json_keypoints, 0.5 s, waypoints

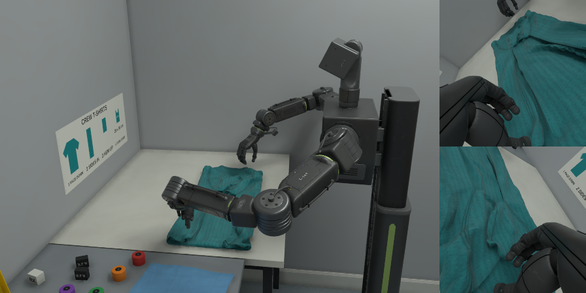R 439 -273 78, 0 0 -100, 71 71 0, 30, tips 13 18 105, 18 61 105, 3 61 105, -10 61 102, -24 63 92. L 529 277 75, 2 -10 -99, -19 98 -11, 30, tips 13 -18 104, 18 -61 106, 4 -61 105, -10 -61 103, -23 -63 92. Base. Camera 105 1427 775, 25 -91 -34, -97 -25 -3
{"right": {"points": [439.2, -272.7, 198.1, 421.1, -290.5, 78.2, 456.9, -254.9, 78.1], "thumb": [12.9, 17.7, 104.6], "index": [17.5, 60.8, 105.5], "middle": [3.3, 60.7, 105.4], "ring": [-10.5, 61.4, 102.1], "little": [-23.5, 62.5, 92.0]}, "left": {"points": [526.3, 289.1, 194.7, 524.2, 301.2, 72.7, 533.6, 252.3, 78.0], "thumb": [12.6, -18.1, 103.9], "index": [17.5, -60.7, 105.9], "middle": [3.5, -60.9, 105.0], "ring": [-10.1, -60.8, 102.5], "little": [-22.8, -62.7, 91.6]}, "base": [0.0, 0.0, 0.000]}

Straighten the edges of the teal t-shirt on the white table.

{"right": {"points": [415.2, -268.3, 134.4, 396.9, -286.0, 14.4, 432.9, -250.2, 14.4], "thumb": [12.8, 17.7, 104.6], "index": [17.6, 61.1, 105.3], "middle": [3.4, 61.1, 104.8], "ring": [-10.1, 61.5, 101.7], "little": [-23.4, 62.1, 91.9]}, "left": {"points": [569.9, 324.8, 168.2, 568.5, 332.1, 45.8, 577.7, 283.2, 53.1], "thumb": [12.4, -18.1, 103.8], "index": [17.6, -60.7, 105.9], "ring": [-10.3, -60.7, 102.2], "little": [-22.7, -62.7, 91.6]}}
